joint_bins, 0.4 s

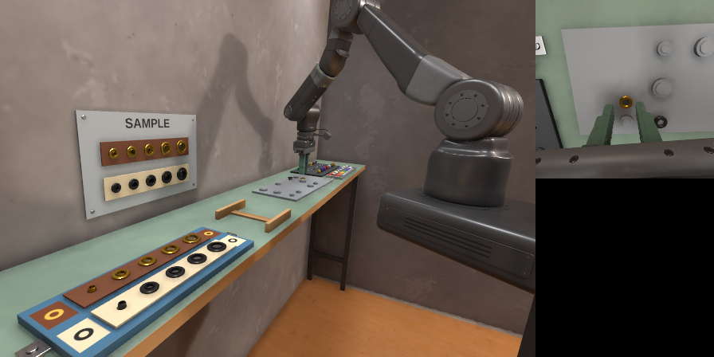R joints -3 58 73 0 49 -29, 643 -35 42, 0 0 -100, -53 85 0, 28. Torso joints 494. Base. Camera -217 654 244, 83 -51 -22, -51 -86 5

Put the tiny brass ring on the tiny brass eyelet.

127 127 129 128 127 129 65 128 128 128 128
